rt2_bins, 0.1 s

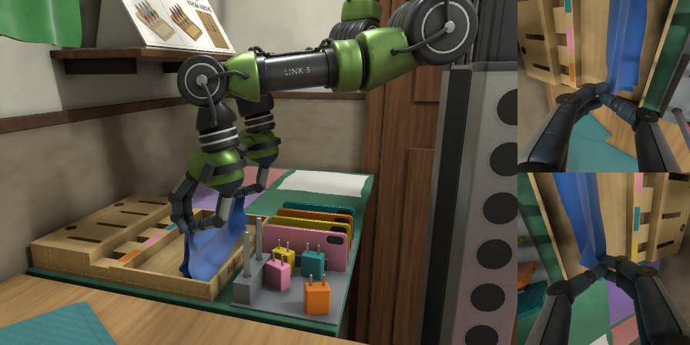R 388 88 101, 42 -8 -90, 89 -17 43, 0, tips 0 -4 141, 12 5 145, -12 5 145. L 422 283 101, 43 -8 -90, -88 17 -43, 0, tips 0 2 141, 12 -2 147, -12 -8 143. Base. Camera 224 878 350, 14 -96 -25, -99 -14 -1

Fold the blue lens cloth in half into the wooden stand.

0 131 127 125 127 130 128 255 128 128 128 128 128 128 128 128 128 131 127 125 127 130 128 255 128 128 128 128 128 128 128 128 128 128 128 128
